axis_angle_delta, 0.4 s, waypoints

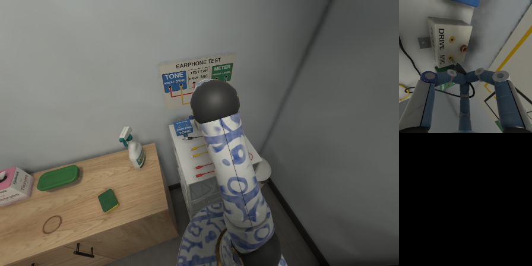R 688 -15 101, 64 -16 -75, 73 -16 67, 1, tips 0 -7 131, 9 3 133, -8 3 133. Base. Head -9 48. Camera 18 139 693, 66 -10 -74, -16 -99 0

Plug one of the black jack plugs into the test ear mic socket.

position: 0.1 -0.1 -0.9; gripper: 0.0; thumb: 0.0 0.4 -0.3; index: -1.2 -0.5 -0.9; middle: 1.3 -0.5 -0.9
base: 0.0 -0.1 0.0
head: -0.2 0.0
